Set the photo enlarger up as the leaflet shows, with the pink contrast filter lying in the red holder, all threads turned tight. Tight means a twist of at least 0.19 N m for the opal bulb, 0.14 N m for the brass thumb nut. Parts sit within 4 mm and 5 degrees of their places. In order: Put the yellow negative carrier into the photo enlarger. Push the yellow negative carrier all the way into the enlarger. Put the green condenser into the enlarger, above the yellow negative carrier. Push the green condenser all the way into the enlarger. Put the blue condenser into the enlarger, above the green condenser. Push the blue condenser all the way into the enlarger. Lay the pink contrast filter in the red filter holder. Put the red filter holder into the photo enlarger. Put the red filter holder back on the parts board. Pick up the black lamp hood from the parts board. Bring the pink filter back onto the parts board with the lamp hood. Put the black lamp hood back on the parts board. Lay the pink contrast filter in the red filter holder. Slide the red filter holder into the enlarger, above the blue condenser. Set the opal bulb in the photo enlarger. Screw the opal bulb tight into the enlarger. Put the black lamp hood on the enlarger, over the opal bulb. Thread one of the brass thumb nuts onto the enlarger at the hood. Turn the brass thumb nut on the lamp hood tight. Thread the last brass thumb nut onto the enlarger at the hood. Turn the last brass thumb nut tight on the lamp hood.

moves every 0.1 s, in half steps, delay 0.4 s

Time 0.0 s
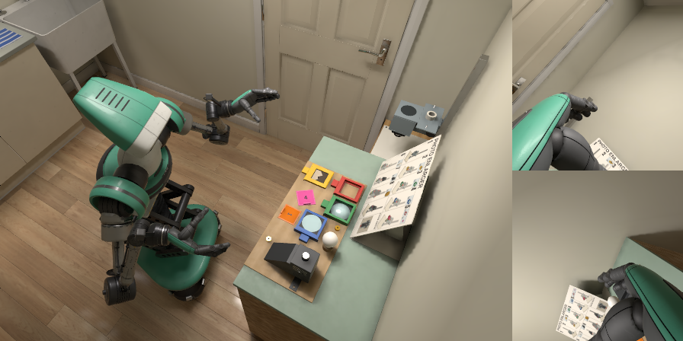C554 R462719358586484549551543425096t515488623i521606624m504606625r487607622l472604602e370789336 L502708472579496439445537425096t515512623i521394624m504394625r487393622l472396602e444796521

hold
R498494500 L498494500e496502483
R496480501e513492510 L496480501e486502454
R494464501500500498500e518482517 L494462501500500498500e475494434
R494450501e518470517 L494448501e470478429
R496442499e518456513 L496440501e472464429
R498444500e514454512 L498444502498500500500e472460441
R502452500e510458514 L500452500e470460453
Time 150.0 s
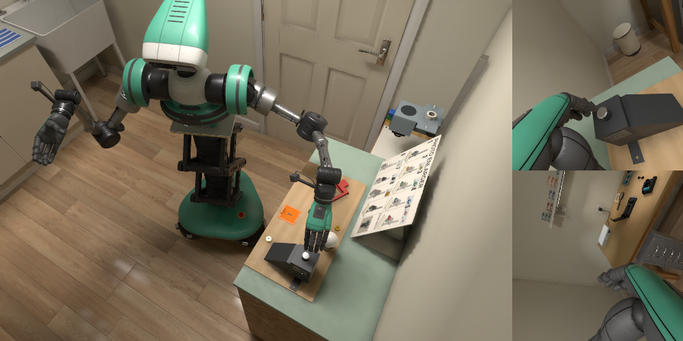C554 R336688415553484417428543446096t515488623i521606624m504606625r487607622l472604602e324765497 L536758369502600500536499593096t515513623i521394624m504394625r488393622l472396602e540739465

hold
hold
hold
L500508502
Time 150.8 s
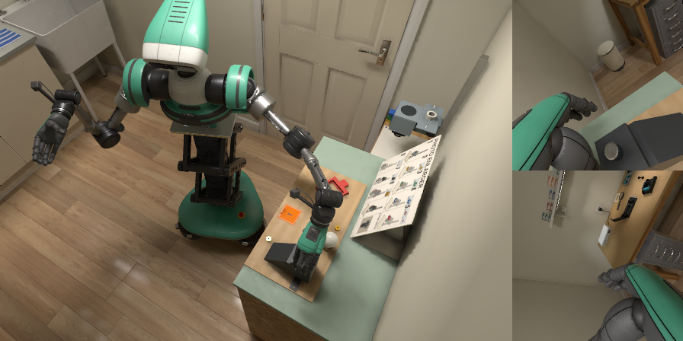C554 R336688415553484417428543446096t515488623i521606624m504606625r487607622l472604602e324765497 L529759356500600500550500587096t515513623i521394624m504394625r488393622l472396602e531737453

L503548508498498500500
L501544506
L500538502
L500526502
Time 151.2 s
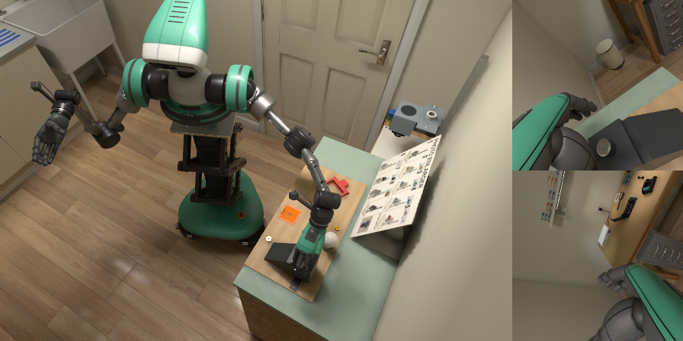C554 R336688415553484417428543446096t515488623i521606624m504606625r487607622l472604602e324765497 L529765357501600500550499587096t515513623i521394624m504394625r488393622l472396602e532740456

L500516500
L500508500
hold
hold
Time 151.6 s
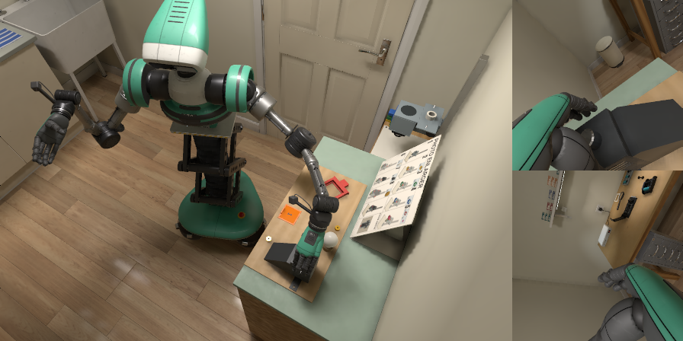C554 R336688415553484417428543446096t515488623i521606624m504606625r487607622l472604602e324765497 L530774359501600500549500587096t515513623i521394624m504394625r488393622l472396602e533744459

hold
Lt500495501i500505501m500505500r500505500l500503502
hold
Lt500495501i500505501m500505500
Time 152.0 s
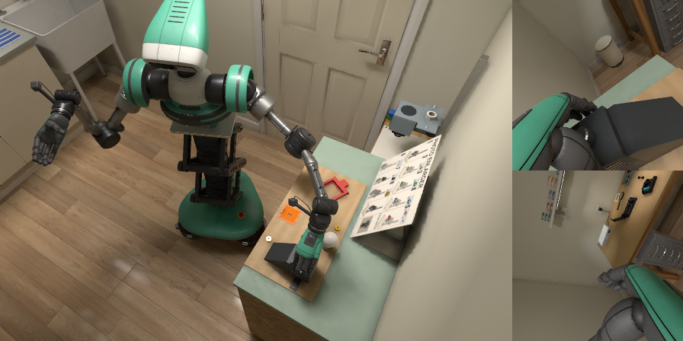C554 R336688415553484417428543446096t515488623i521606624m504606625r487607622l472604602e324765497 L529777359501600500549500587096t515513623i521394624m504394625r488393622l472396602e533745460

Lt500493501i500506500m500505500r500504500l500503501
Lt500493500m500505500r500504500l500503502
Lt500494500i500505500m500505500r500505500
Lt500496500i500505500m500505500r500505500l500499500
Lt500494500i500506500m500505500r500505500l500501500
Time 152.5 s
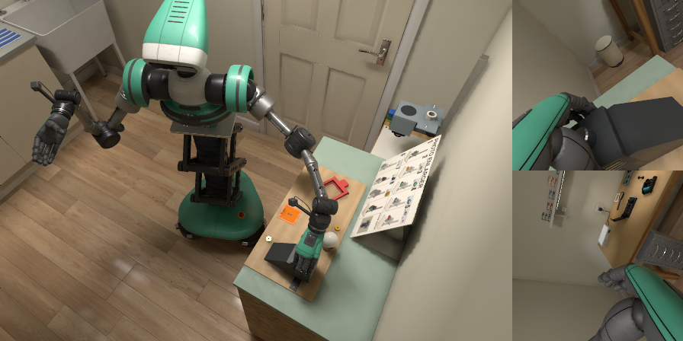C554 R336688415553484417428543446096t515488623i521606624m504606625r487607622l472604602e324765497 L529777359501600500549500587091t515507624i521401625m504400625r488399622l472399604e533745460

Lt500494500i500501500m500505500r500505500l500502501
Lt500495500i500499500m500505500r500505500l500502501
Lt500499500m500501500r500505500
Lt501485500i500510501m500504500r500506500l501505502
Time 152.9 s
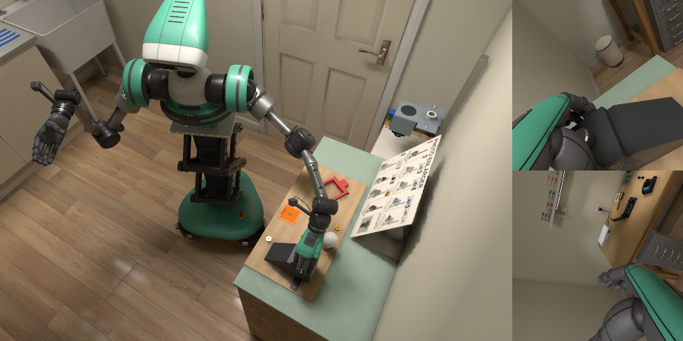C554 R336688415553484417428543446096t515488623i521606624m504606625r487607622l472604602e324765497 L529777359501600500549500587078t515499624i521407625m504406625r488405622l472401605e533745460

Lt501469497i500518500m500508499r500503500l501509503
Lt502456492i500524499m500512499r500505500
L500496500
L500492500t502457492i500523499m500512499r500506500l500504501
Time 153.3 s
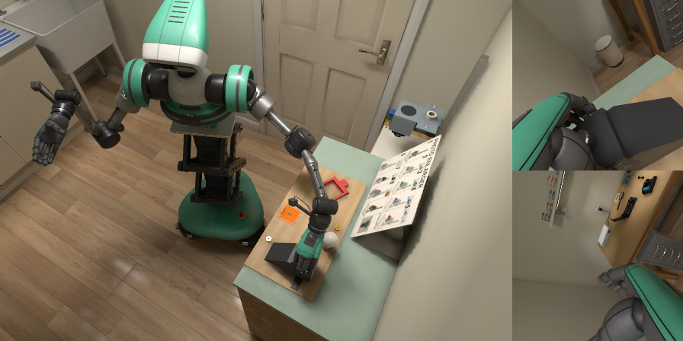C554 R336688415553484417428543446096t515488623i521606624m504606625r487607622l472604602e324765497 L529777359501600500549500587074t515497624i521407625m504408625r488409622l472403606e533745460

L500482500l500504501
L500470502
L500458502
L500448502
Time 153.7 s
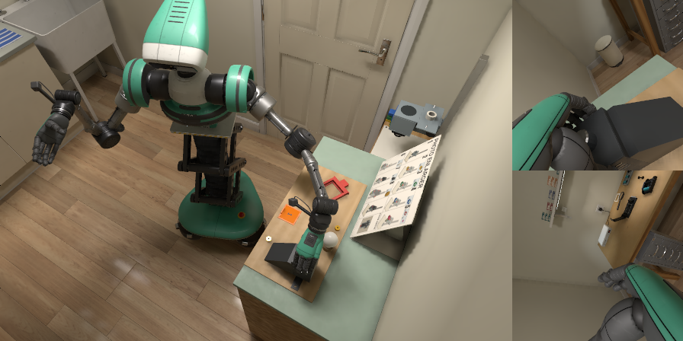C554 R336688415553484417428543446096t515488623i521606624m504606625r487607622l472604602e324765497 L529776359501600500549500587071t516495624i521409626m504409625r487409622l473410609e533745459

L500452500
L498464500
L498478500
hold
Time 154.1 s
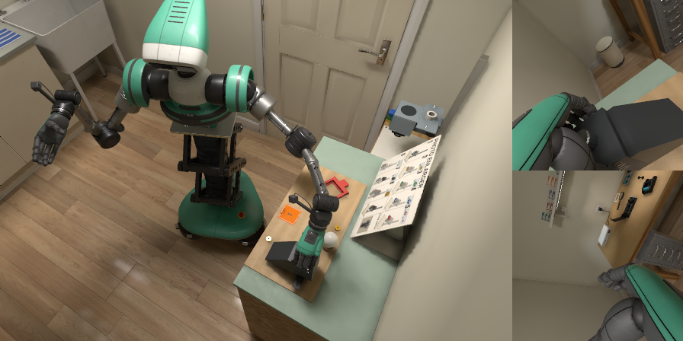C554 R336688415553484417428543446096t515488623i521606624m504606625r487607622l472604602e324765497 L530769359501600499549500587071t516495625i521409626m504409625r487410621l473411609e533742459

L500496502
Lt500457491m501512499r501506500
hold
hold
